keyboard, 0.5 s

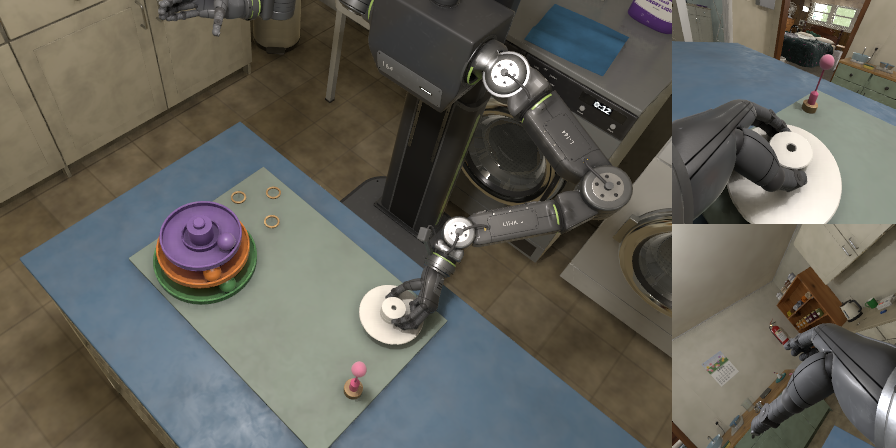R -203 606 851, -33 0 -94, -92 -21 32, 81, tips 13 -10 103, 18 89 104, 3 90 105, -11 90 102, -24 88 86. L 203 1026 522, -77 61 -17, -22 0 98, 43, tips 13 -11 105, 20 -66 105, 5 -67 105, -9 -34 52, -18 -33 47. Base. Camera 1076, 7 81 58, 100 -8 0

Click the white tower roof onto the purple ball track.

L> a63 r89 w20 e8 x15 ring 0 0 -3 little 0 -1 -2
